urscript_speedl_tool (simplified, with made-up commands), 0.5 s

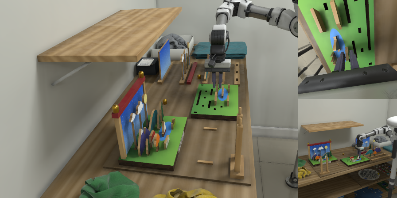R 265 561 1184, 0 100 -1, -96 0 27, 15. Base. Camera 635, -4 45 89, 100 9 0

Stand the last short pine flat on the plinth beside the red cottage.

speedl(in_tool([-0.014, -0.001, -0.081, 0.00, 0.00, 0.00]), a=5)
rq_move(220)
set_base([0.000, 0.000, 0.000])
